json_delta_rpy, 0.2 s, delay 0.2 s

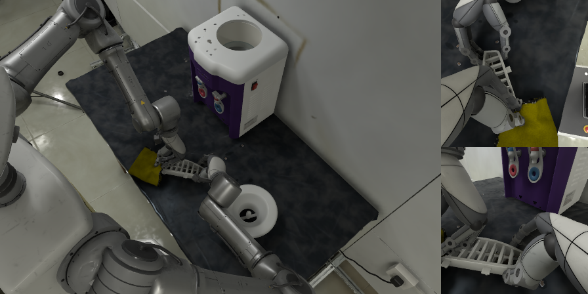R 480 -27 29, -21 54 -82, 93 36 0, 38, tips 14 22 134, 24 78 136, 6 75 135, -12 70 131. L 406 79 50, -55 32 -77, -42 69 59, 1, tips 16 -35 136, 25 -52 135, 7 -52 136, -11 -51 131. Base. Camera 100 -424 1088, 41 32 -85, 64 -77 1

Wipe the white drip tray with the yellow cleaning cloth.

{"right": {"grip": 0.22}, "left": {"position": {"x": 6.6, "y": 5.8, "z": -0.4}, "grip": 0.00}}
